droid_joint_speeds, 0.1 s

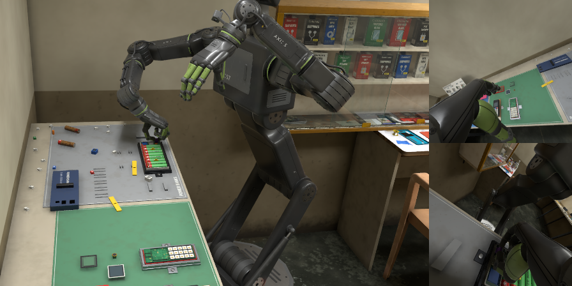R joints 66 50 -90 106 108 -84 -106, 301 -189 22, -1 2 -100, -92 38 2, 2, tips 17 34 106, 18 56 108, 6 45 63, -10 42 56, -22 42 51. L joints 112 66 -70 108 86 -97 41, 446 311 412, 0 0 -100, -100 0 0, 96, tips 15 12 123, 21 -106 124, 4 -106 125, -13 -107 122, -28 -104 102. Torso joints 472. Base. Camera 1136 1319 840, -54 -73 -43, -82 56 7

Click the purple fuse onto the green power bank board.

[-0.02, -0.01, -0.01, 0.00, -0.02, 0.03, 0.00, 1.00, 0.000, 0.000, 0.000, 0.000, 0.000, 0.000, 0.000, 0.000, 0.000, 0.000, 0.000, 0.000, 0.000, 0.000, 0.000, 0.00, 0.00, 0.00, 0.00, 0.00, 0.00, 0.00, 0.00, 0.000, 0.000, 0.000, 0.000, 0.000, 0.000, 0.000, 0.000, 0.000, 0.000, 0.000, 0.000, 0.000, 0.000, 0.000, 0.000, 0.000, 0.000, 0.00]
